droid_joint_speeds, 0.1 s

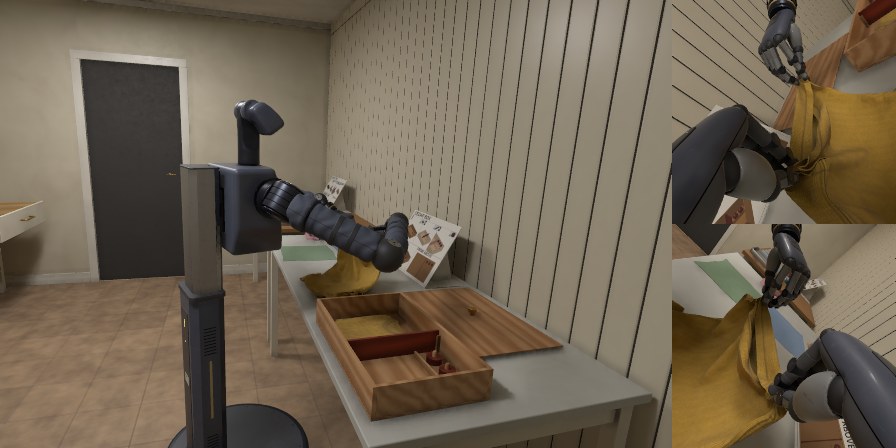R joints 56 46 -59 100 96 -44 -41, 559 -82 187, 23 32 -92, 24 90 37, 0, tips 12 43 124, 21 46 124, 1 51 127, -12 47 122, -28 49 109. L joints 72 55 -82 99 117 -34 -55, 559 123 187, 23 -32 -92, -24 89 -38, 0, tips 14 -38 125, 21 -50 126, 3 -47 125, -12 -47 122, -28 -49 109. Torso joints 722. Base. Camera -449 -1250 605, 55 81 -21, 83 -56 4

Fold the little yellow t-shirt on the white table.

[0.06, 0.11, 0.02, 0.24, -0.07, -0.02, 0.23, 1.00, 0.000, 0.000, 0.000, 0.000, 0.000, 0.000, 0.000, 0.000, 0.000, 0.000, 0.000, 0.000, 0.000, 0.000, 0.000, 0.07, 0.09, 0.05, 0.12, 0.07, -0.17, 0.06, 1.00, 0.000, 0.000, 0.000, 0.000, 0.000, 0.000, 0.000, 0.000, 0.000, 0.000, 0.000, 0.000, 0.000, 0.000, 0.000, 0.001, 0.000, 0.000, 0.00]
